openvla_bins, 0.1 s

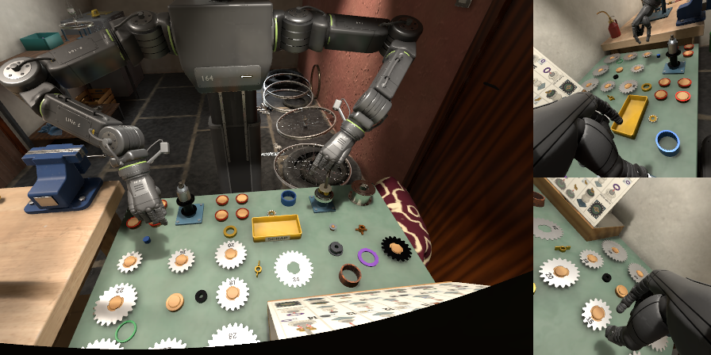R -254 98 604, 12 71 69, 37 61 -70, 10, tips 13 23 105, 13 55 105, 5 37 62, -9 34 55, -18 33 50. L 149 -35 697, -26 56 78, 62 -53 58, 40, tips 13 -3 105, 13 -75 105, 5 -37 62, -8 -34 56, -18 -33 50. Base. Camera 1404, 0 -75 -66

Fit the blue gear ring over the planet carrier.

128 128 128 128 128 128 33 128 128 128 128 128 128 128 128 128 128 128 128 128 128 128 112 127 135 127 125 126 129 128 128 128 128 128 128 128 128 128 128 128 128 128 128 128 128 128 128
